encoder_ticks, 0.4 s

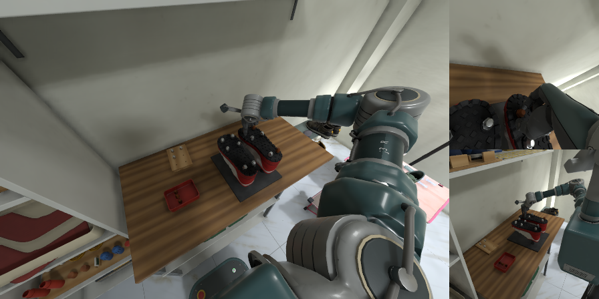R joints 105 73 -120 106 -129 68 -93, 536 -402 192, -1 0 -100, 74 -67 0, 10, tips 15 29 124, 16 62 126, 7 45 63, -10 43 56, -22 42 51. Torso joints 719. Base. Head -30 49. Camera 120 -45 677, 57 -33 -76, -50 -87 0
3237,2874,687,3251,582,2819,992,10,15,29,124,16,62,126,7,45,63,-10,43,56,-22,42,51,719,0,0,2048,1706,2606

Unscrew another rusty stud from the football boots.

3169,2696,747,3091,740,3144,1477,15,15,26,124,15,68,125,7,45,70,-10,41,63,-22,40,57,721,0,0,2048,1706,2606
